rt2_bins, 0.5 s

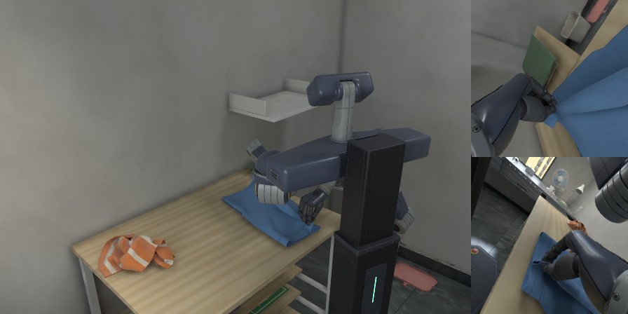R 266 -62 849, -8 34 -94, -23 91 35, 0, tips 16 38 125, 22 51 126, 9 52 125, -13 47 122, -27 49 109. L 683 -62 873, 41 16 -90, -23 97 6, 0, tips 14 -40 125, 22 -52 126, 3 -49 126, -12 -47 122, -27 -49 109. Base. Camera -875 757 1735, 84 -37 -39, -41 -91 -3

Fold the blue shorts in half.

0 130 119 117 130 129 128 255 128 128 128 128 128 128 128 128 128 128 128 128 128 128 128 131 118 108 129 127 128 255 128 128 128 128 128 128 128 128 128 128 128 128 128 128 128 128 128 128
